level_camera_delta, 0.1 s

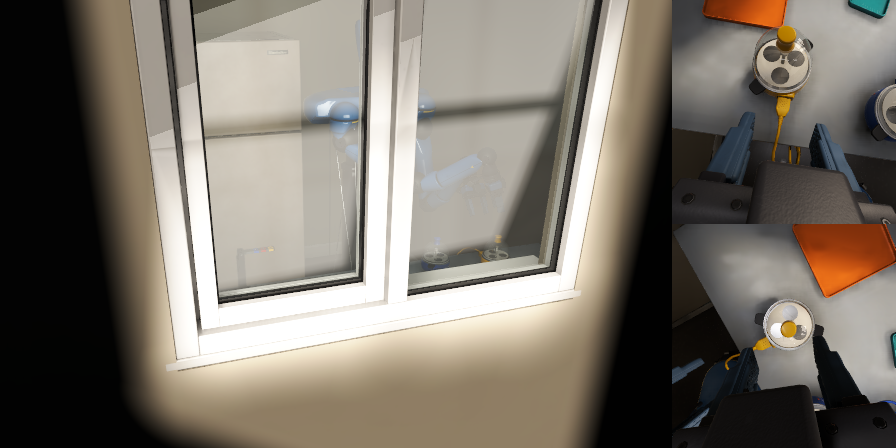R 670 819 2145, 31 95 0, 1 0 -100, 56. L 628 895 2276, 20 80 -57, -96 3 -29, 57. Base. Camera 1094, 0 39 92, 100 0 0

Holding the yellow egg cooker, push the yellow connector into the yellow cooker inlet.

done
